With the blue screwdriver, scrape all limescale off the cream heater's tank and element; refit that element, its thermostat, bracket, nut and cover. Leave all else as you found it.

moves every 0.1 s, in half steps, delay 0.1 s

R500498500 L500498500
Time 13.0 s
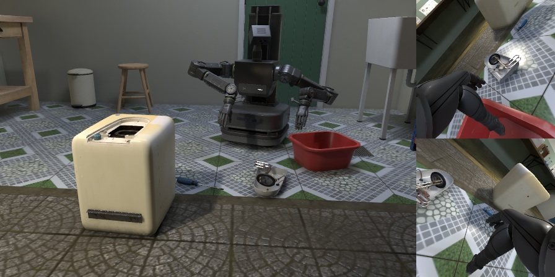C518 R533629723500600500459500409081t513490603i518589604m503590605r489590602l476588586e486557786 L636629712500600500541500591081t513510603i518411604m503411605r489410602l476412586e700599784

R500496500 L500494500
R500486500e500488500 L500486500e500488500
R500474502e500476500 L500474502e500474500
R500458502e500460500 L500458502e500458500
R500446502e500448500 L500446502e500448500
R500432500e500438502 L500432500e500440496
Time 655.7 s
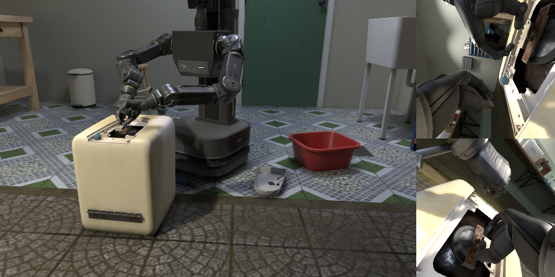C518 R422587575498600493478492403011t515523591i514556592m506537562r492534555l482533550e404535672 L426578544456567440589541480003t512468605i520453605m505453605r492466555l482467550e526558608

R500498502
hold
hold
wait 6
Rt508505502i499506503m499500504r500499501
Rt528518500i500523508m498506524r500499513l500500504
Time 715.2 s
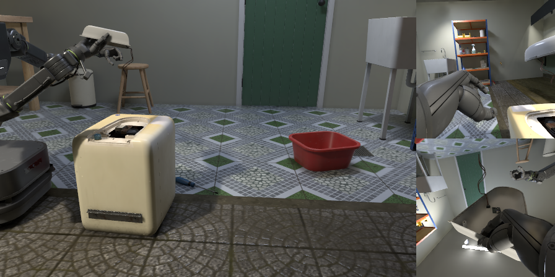C518 R417503554574434512493510599000t513532604i517539603m503541605r490541600l478540591e322564510 L395533658545563437413546484022t512484604i513437606m505464562r492466556l482467550e289542708

hold
hold
hold
hold
hold
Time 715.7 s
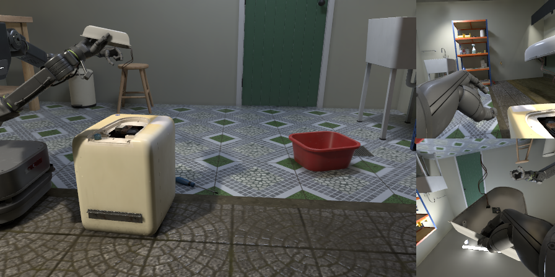C518 R417503554574434512493510599000t513532604i517538603m503541605r490541600l478540591e322564510 L395533658545563437413546484022t512484604i513437606m505464562r492466556l482467550e289542708

hold
hold
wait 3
R490500485502506496500e489506491 L512494485486500500500
R481502470505512493500e476510481 L528490469470502501500
R475506457505516491500e467516474 L540484446458506501500
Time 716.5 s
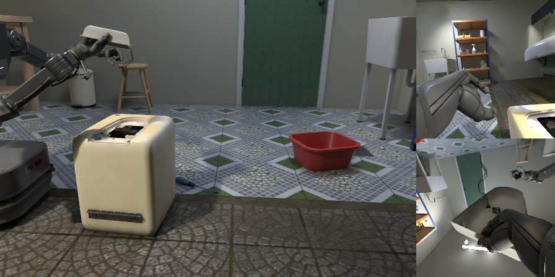C518 R417502554574433511494510599000t513532604i517538603m503541605r490541600l478540591e322564510 L395533658545563436413546483022t512484604i513437606m505464562r492466556l482467550e290542708

R471506452505518491500e462518478 L546476429451510502500
R472506450505518491500e461524487 L547468409453516503500
R470506450505518489500e462526502 L546458395453520503500
R470506450507518489500e462530512 L542450382458522501500
R470506450507518489500 L536446381462524502500
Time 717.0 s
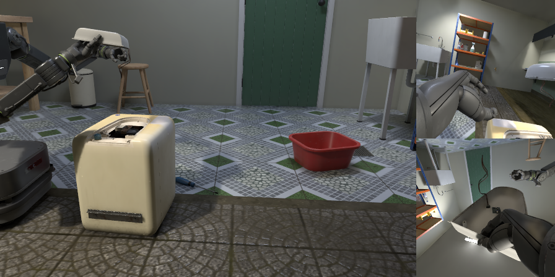C518 R412504545570429502505508600000t513532604i517539603m503541605r490541600l478540591e315568506 L404528644538541417410538477022t512484604i513437606m505464562r492466556l482467550e302551699

R472506450507518489500 L522458410474518501500
R471506452505520489500 L512474445
R471506452505520489500
R471504454505518489500
R478504465505514491500
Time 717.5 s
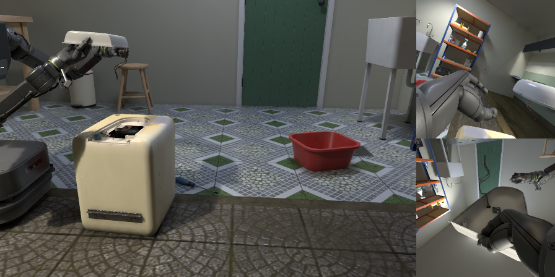C518 R406505535564424491518504598000t513532604i517539603m503541605r490541600l478540591e308573509 L408521628528527408408534481022t512484604i513437606m505464562r492466556l482467550e314555689

L498498500
hold
hold
hold
Rm502484489r500499500l499501501
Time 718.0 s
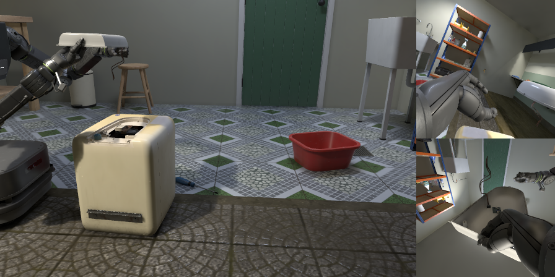C518 R403506531561422486524501597000t513532604i517539603m503541605r490541600l478540591e305576512 L408521628528527408408534481022t512484604i513437606m505464562r492466556l482467550e314555689

hold
hold
hold
R498496500
hold
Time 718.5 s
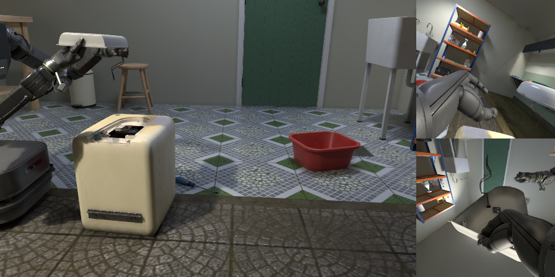C518 R403506531561422486524501597000t513532604i517539603m503541605r490541600l478540592e305576512 L408521628528527408408534481022t512484604i513437606m505464562r492466556l482467550e314555689

hold
hold
hold
R498500500 L498500500
R498510500e502512502 L498508500e502512498
R498522500e502524500 L498522500e502526498
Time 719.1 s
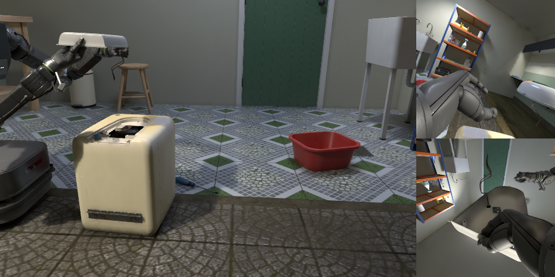C518 R403506531561422486524501597000t513532604i517539603m503541605r490541600l478540592e305576511 L408521628528527408408534481022t512484604i513437606m505464562r492466556l482467550e314555689

R498538500e502540500 L498538500e502542498
R500552500e502552504 L500554500e500554498
R498566500e499562512 L500566500e496562498
R498566500e499564510 L498566500e498562498
R498566500e499564510 L498566498e498562498
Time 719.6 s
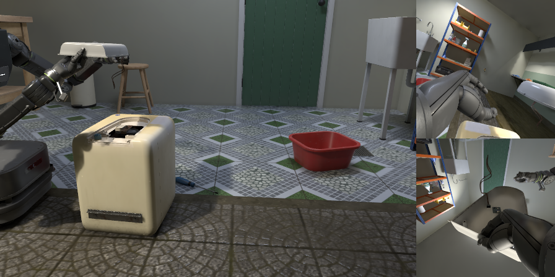C518 R403515531561422486524501597000t513532604i517539603m503541605r490541600l478540592e305583512 L408530628528527408408533481022t512484604i513437606m505464562r492466556l482467550e314563689

R498558500e502560504 L498558498e500560500
R500556500e502558502 L498556500e500560500
R500556500e502558502 L498556500e500558500
R498556500e502558502 L498556500e500558500
R498556500e502558502 L498556500e500558498
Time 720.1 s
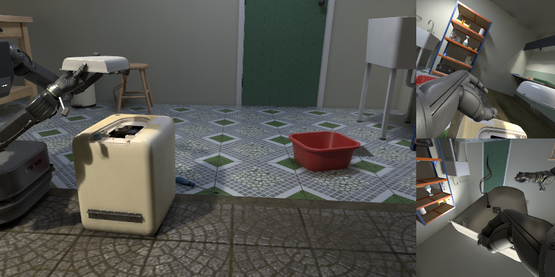C518 R403527531561422486524501597000t513532604i517539603m503541605r490541600l478540592e305595512 L408542628528526408408534481022t512484604i513437606m505464562r492466556l482467550e314574689

R498554500e502558502 L500554500e502558498
R498554500e502558502 L500554500e502558498
R498556500e502558502 L500556500e500558500
R498554498e502558502 L498556500e500558500
R500554498e504558500 L498554500e500558500
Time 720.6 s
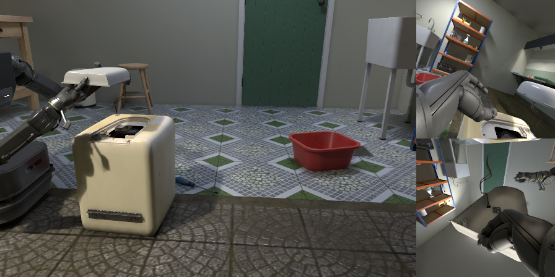C518 R403538531561422486524501597000t513532604i517539603m503541605r490541600l478540592e305606512 L408553628528527408408534481022t512484604i513437606m505464562r492466556l482467550e314585689

R500546500e506554497 L498546498e504556500
R500534500e507544495 L498534498e506546501
Re504528496
R498508500 L498508500
hold
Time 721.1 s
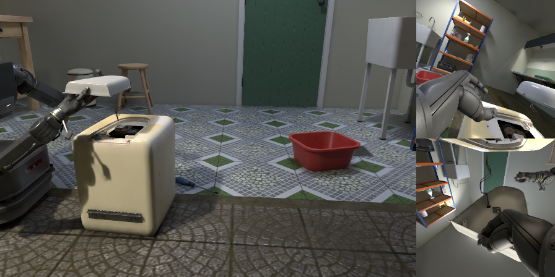C518 R403546531561422486524501597000t513532604i517539603m503541605r490541600l478540592e306615511 L408561628528526408408534481022t512484604i513437606m505464562r492466556l482467550e314595689

hold
hold
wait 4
Rt506538475i498481487m502483488r500498499
hold
L500500500
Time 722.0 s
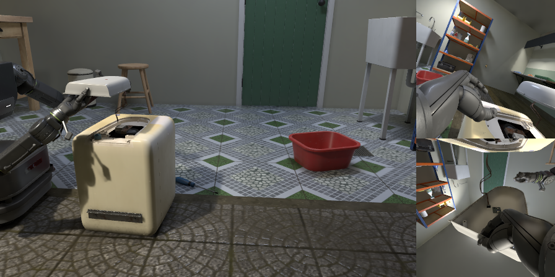C518 R403546531561422486524501597000t513532604i517539603m503541605r490541600l478540592e305616511 L408561628528527408408534481022t512484604i513437606m505464562r492466556l482467550e314596689

R498508500e502512502 L500510500e500512498
R498526500e502528502 L500526500e500528498
R500544500e502544502 L498544500e500546500
R500552498e502554502 L498552500e500554500
R500548498e504552500 L498548500e500552500
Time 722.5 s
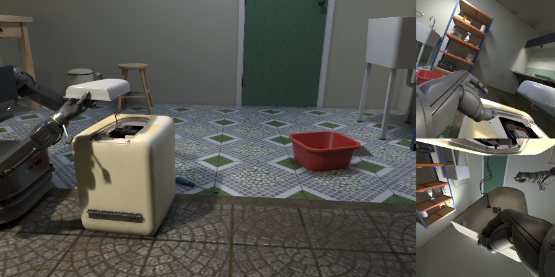C518 R403550531561422486524501597000t513532604i517539603m503541605r490541600l478540592e305619512 L408566628528527408408533481022t512484604i513437606m505464562r492466556l482467550e314599689

R498534498e502538500 L498534500e502538500
R498518500e502522502
Re502510504
hold
hold
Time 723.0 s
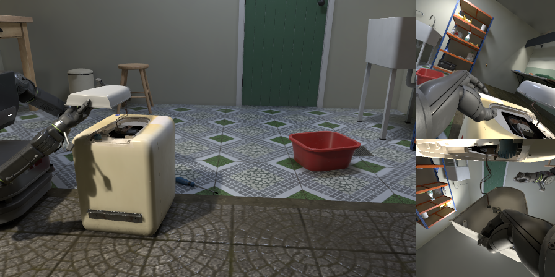C518 R403556531561422486524501597000t513532604i517539603m503541605r490541600l478540592e306626511 L408571628528526408408534481022t512484604i513437606m505464562r492466556l482467550e314606689

hold
hold
R500512496502500498500
R501526494502500496500
R499538490503502494500
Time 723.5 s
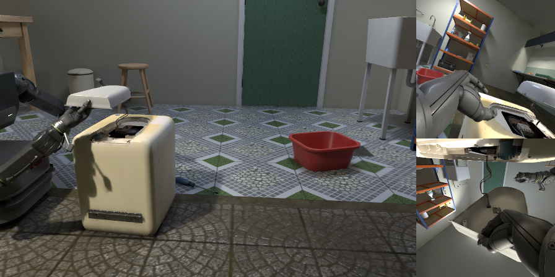C518 R403557531560422486524501597000t513532604i517539603m503541605r490541600l478540592e305626512 L408571628528527408408534481022t512484604i513437606m505464562r492466556l482467550e314606689

R499540488e486514531
R498538486e484510512
R496538483500500496500e482506496
R494536481e483506494
R494536481l497501500e483504492
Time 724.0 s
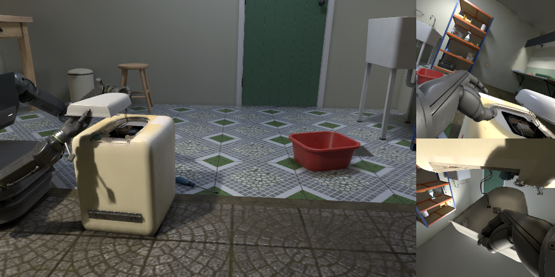C518 R403565529558420485525500597000t513532604i517539603m503541605r490541600l478540592e303629516 L408571628528527408408534481022t512484604i513437606m505464562r492466556l482467550e314606689

R492534479e483504494
R492532481e483504492
R494522485e487502492
R497512492
hold
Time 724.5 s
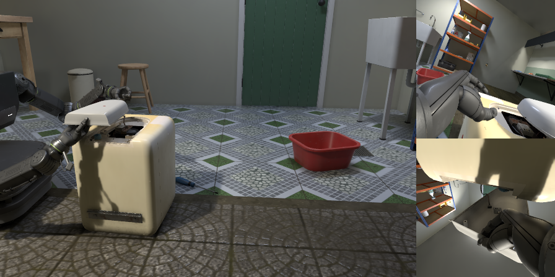C518 R402571525558420486524500597000t513532604i517539603m503540605r490540600l478540591e299629514 L408571628528527408408534481022t512484604i513437606m505464562r492466556l482467550e314606689

hold
hold
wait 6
R497510490502502500500
R496522481504502502500
R495534475504504502500e482504496
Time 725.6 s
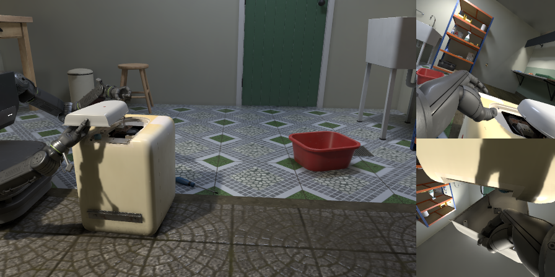C518 R402572525558420485525500597000t513532604i517539603m503540605r490540600l478540591e299629514 L408571628528527408408534481022t512484604i513437606m505464562r492466556l482467550e314606689

R495536473e481502488
R501534474502504502500e489500489
R511530475e500500496
R524522481t505538475l499501501e519498508
R534514484e533492514
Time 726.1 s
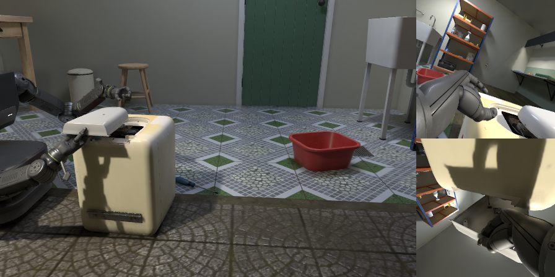C518 R402578520559421483527500596000t513532604i517539603m503540605r490540600l478540591e296630512 L408571628528527408408534481022t512484604i513437606m505464562r492466556l482467550e314606689

R542508487
R546506487
R548506487
R546508489
R537510492
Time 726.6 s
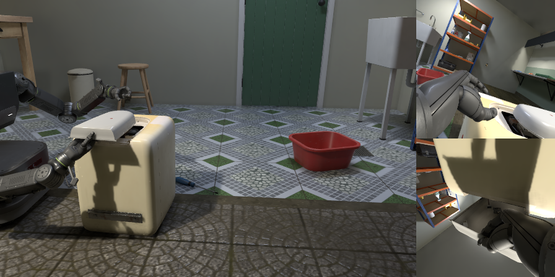C518 R409581517559421483527500596000t513532604i517539603m503540605r490541600l478540592e304627514 L408571628528527408408534481022t512484604i513437606m505464562r492466556l482467550e314606689

R527514495
R514518498
R506520501
R502522502
R500522502
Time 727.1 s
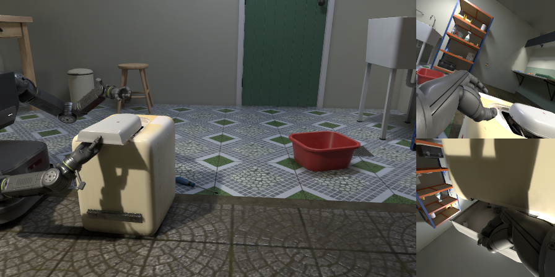C518 R415584516559421483527499596000t513532604i517539603m503540605r490541600l478540592e308626515 L408571628528527408408534481022t512484604i513437606m505464562r492466556l482467550e314606689

R500516502
hold
hold
hold
hold
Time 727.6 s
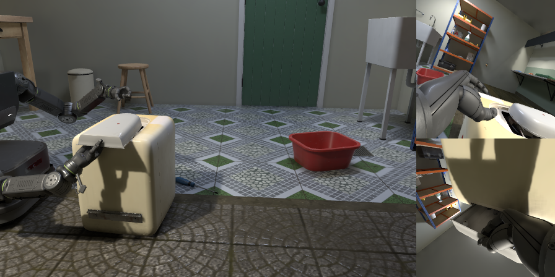C518 R415587516559421483527499596000t513532604i517539603m503540605r490540600l478540592e308626516 L408571628528527408408534481022t512484604i513437606m505464562r492466556l482467550e314606689

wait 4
Ri498480486m502485489l499500500
hold
R500500500
R500504500
R500506500
hold
Rm502486490l500498499
hold
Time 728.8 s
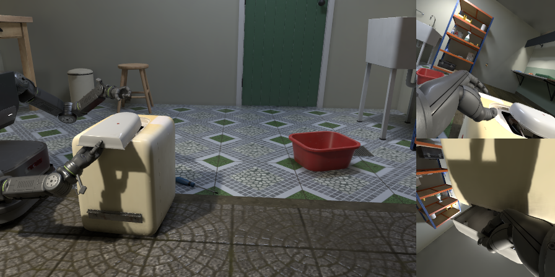C518 R415588516559421483527499596000t513532604i517539603m503540604r490540600l478540592e308626516 L408571628528527408408534481022t512484604i513437606m505464562r492466556l482467550e314606689

hold
hold
Rt502527486i499486492m501491494
Rt500507498i500497499m500498499
Rt500499500i500501500m500501500r500501500l500501500
Rt500499500i500501500m500502500r500502500l500502500
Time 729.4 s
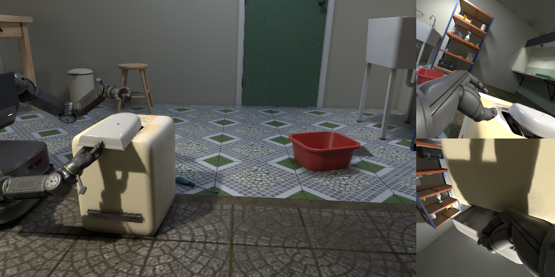C518 R415588516559421483527499596000t513531604i517540603m504540604r490540600l478538591e308626516 L408571628528527408408534481022t512484604i513437606m505464562r492466556l482467550e314606689

Rt500499500i500502500m500502500r500503500l499503500
Rt500498500i500502500m500503500r500503500l499503500
Rt500494499i500508500m500510500r499508501l499510501
Rt500493500i500512501m500512501r500510502l499513501
Rt500496500r500510502
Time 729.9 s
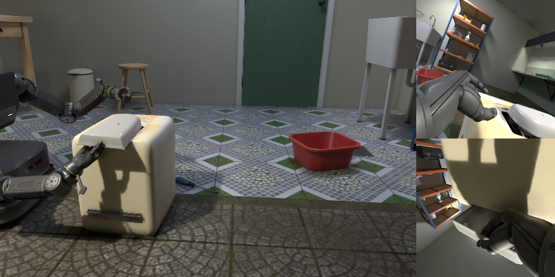C518 R415588516559421483527499596004t513528604i517544604m503544605r490544600l477543591e308626516 L408571628528527408408534481022t512484604i513437606m505464562r492466556l482467550e314606689

hold
Ri500502501m500502500r500504501l500505500
Re498498486
Re495496473
R496504500
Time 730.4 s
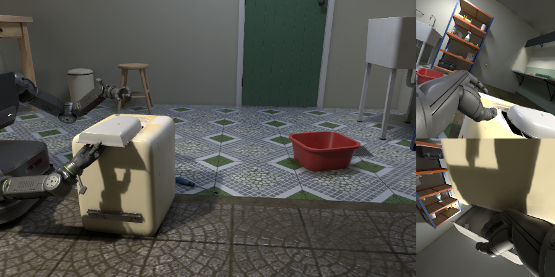C518 R415588516559421483527499596018t513524604i517554605m503554605r490555602l477556592e308626516 L408571628528527408408534481022t512484604i513437606m505464562r492466556l482467550e314606689

R490514499
R486524498
R484530500e487510511
R484532500e488510517
R482532500
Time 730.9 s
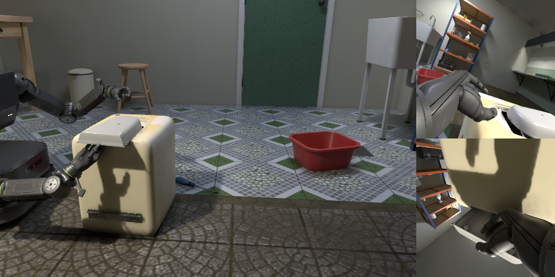C518 R413591516559421483527499596018t513524604i517554605m503554605r490555602l477557592e306626514 L408571628528527408408534481022t512484604i513437606m505464562r492466556l482467550e314606689

R482532500
R482532500
R482532500
R482534498
R482530482
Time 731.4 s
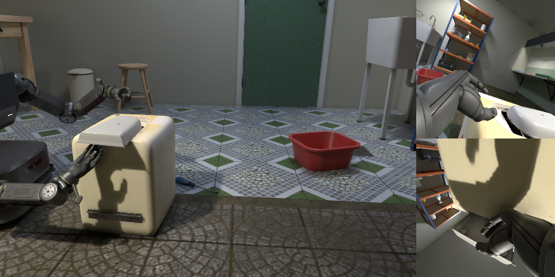C518 R410598516559421483527499596018t513524604i517554605m503554605r490555602l477557592e303628516 L408571628528527408408534481022t512484604i513437606m505464562r492466556l482467550e314606689

R480522449e495500493
R478512411e505496489
R478506381e513488475
R479502383e514484467
R486500416
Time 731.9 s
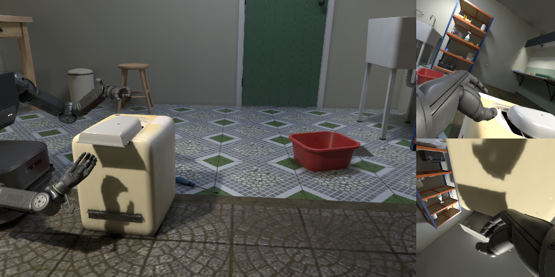C518 R406602506559421483527499596018t513524604i517554605m503554605r490555602l477557592e303628515 L408571628528527408408534481022t512484604i513437606m505464562r492466556l482467550e314606689

hold
hold
hold
hold
hold
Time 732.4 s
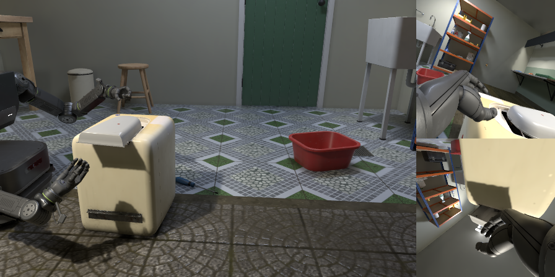C518 R405602495559421483527499596018t513524604i517554605m503554605r490555602l477557592e304627511 L408571628528527408408534481022t512484604i513437606m505464562r492466556l482467550e314606689

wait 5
Ri500501500
Rt500494501i500508501m500495496r500498499
Rt499483502i498521502m501485483r501486490l502492497
Rt499472500i496529499m502482469r502477472l505480485
Rt500472498i496527497m501488465r502482462l506476469
Rt500480497i498516497m501497475r501492465l504485466
Ri499507498m501500487l501496474
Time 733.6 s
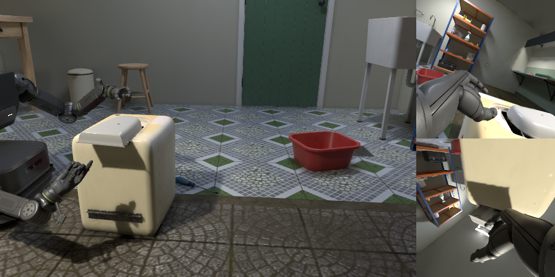C518 R405602495559421483527499596047t512499606i514582606m505536576r491533577l482537578e304627511 L408571628528527408408534481022t512484604i513437606m505464562r492466556l482467550e314606689

Rt500496499m500500495r500500494l500500489
Rr500500498
Rl500500498
R500496500 L500496500
R500490500e500492500 L500490500e500492498
R500478500r500501499l500500498e500478500 L500478500e500480498
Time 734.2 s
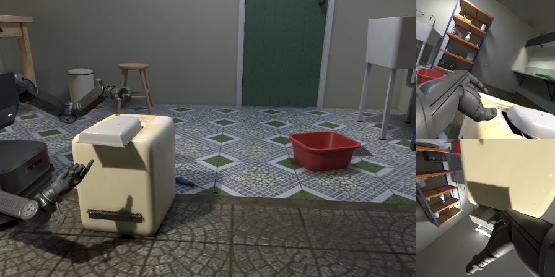C518 R405602495559421483527499596061t512489603i513589604m505536563r492533557l482533552e304627511 L408571628528527408408534481022t512484604i513437606m505464562r492466556l482467550e314606689

R498462500l500500499e500462500 L498462500e500464500
R498448500e500450500 L498448500e500450500
R498434500e500444500 L498434500e504442500
R500428500e500442500 L500428500e506438501
R500430500e500442500 L500432500e504440500
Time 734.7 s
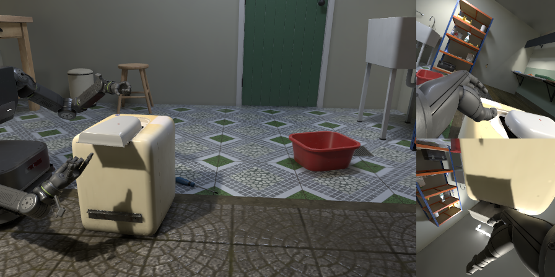C518 R405595495559421483527499596061t512489603i513589604m505536563r492534556l482533550e304620511 L408564628528527408408534481022t512484604i513437606m505464562r492466556l482467550e315599689

R500436500e500442500 L500436500e502440500
R498440500e500442500 L498438500e500442500
R498442500e500442500 L498442500e500442500
R498442500e500442500 L498440500e500444500
R500444500e502442500 L498444500e500444498
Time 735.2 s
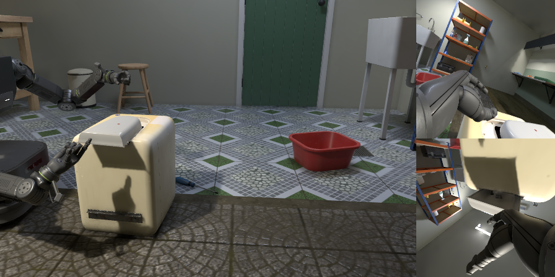C518 R405582495559421483527499596061t512489603i513589604m505536563r492534556l482533550e304609511 L408551628528527408408533481022t512484604i513437606m505464562r492466556l482467550e315587689

R500444500e502442500 L500442500e500444498
R500442500e502442500 L500442500e500444498
R498442500e500442500 L500442500e500444500
R498440500e500442500 L498442500e500442500
R498442500e500442500 L498442500e500442500
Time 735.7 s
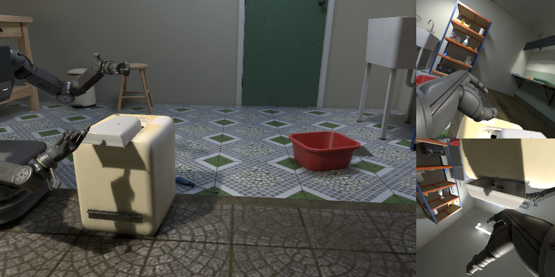C518 R405572495559421483527499596061t512489603i513589604m505536563r492534556l482533550e304598511 L408541628528527408408534481022t512484604i513437606m505464562r492466556l482467550e315576689

R498442500e502442500 L498442500e500444500
R500442500e502442500 L498442500e500444498
R500446500e502442500 L498446500e498446498
R500454500e504442500 L498454500e496448500
R498470500e502458500 L498470500e496462500
